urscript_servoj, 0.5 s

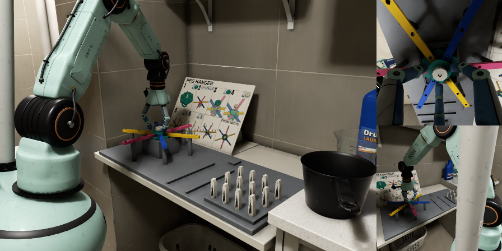R joints -22 22 102 -2 47 59, 440 190 128, 0 3 -100, 81 -59 -2, 52, tips 0 -34 146, 30 17 146, -29 17 147. Torso joints 257. Base. Camera -288 -783 479, 65 71 -28, 73 -68 -2
servoj([-0.3847, 0.3913, 1.7774, -0.0380, 0.8184, 1.0346])
rq_move(162)
set_thumb([0.000, -0.034, 0.146])
set_index([0.030, 0.017, 0.146])
set_middle([-0.029, 0.017, 0.147])
set_torso([0.257])
set_base([0.000, 0.000, 0.0000])

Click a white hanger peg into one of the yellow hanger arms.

servoj([-0.3147, 0.3071, 1.8032, -0.0234, 0.8712, 1.0440])
set_middle([-0.030, 0.018, 0.147])
